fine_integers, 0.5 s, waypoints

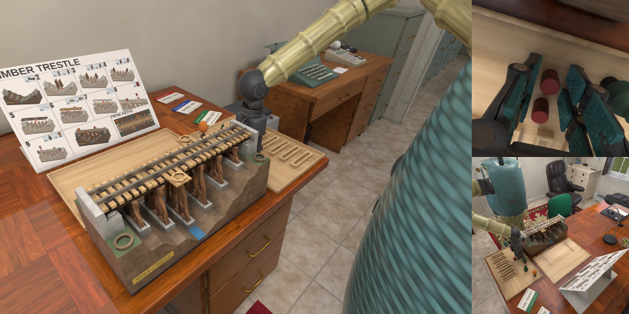R 646 -132 32, 0 0 -100, 98 17 0, 30. Base. Camera 111 330 525, 64 -50 -58, -59 -81 4
64589,-13229,3159,20169,24021,10,3027,0,0,0

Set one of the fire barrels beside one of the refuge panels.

64555,-13213,3144,20200,24076,69,1227,7,5,2
